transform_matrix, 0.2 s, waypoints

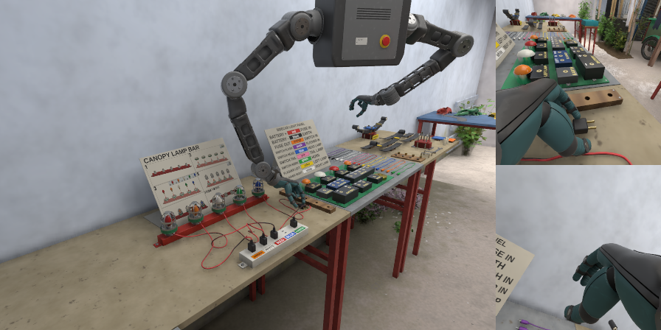R 318 -273 326, 57 10 -82, 80 15 58, 42, tips 15 18 124, 24 75 126, 6 75 125, -10 40 66. L -64 261 27, -53 -25 -81, -44 90 0, 22, tips 15 -21 125, 15 -73 125, 6 -44 74, -10 -40 66. Base. Camera -1075 803 588, 90 -28 -32, -31 -95 -2
right matrix: -0.179 0.804 0.567 0.318 0.984 0.149 0.100 -0.273 -0.004 0.576 -0.817 0.326; gripper: 0.042; thumb: 0.015 0.018 0.124; index: 0.024 0.075 0.126; middle: 0.006 0.075 0.125; ring: -0.010 0.040 0.066
left matrix: -0.729 -0.439 -0.525 -0.064 -0.359 0.898 -0.253 0.261 0.583 0.004 -0.813 0.027; gripper: 0.022; thumb: 0.015 -0.021 0.125; index: 0.015 -0.073 0.125; middle: 0.006 -0.044 0.074; ring: -0.010 -0.040 0.066
base: 0.000 0.000 0.000

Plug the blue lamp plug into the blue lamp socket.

right matrix: -0.179 0.804 0.567 0.318 0.984 0.149 0.100 -0.272 -0.004 0.576 -0.817 0.326
left matrix: -0.729 -0.438 -0.526 -0.065 -0.360 0.899 -0.250 0.265 0.582 0.007 -0.813 0.027; index: 0.015 -0.071 0.125; middle: 0.006 -0.044 0.075; ring: -0.010 -0.040 0.067
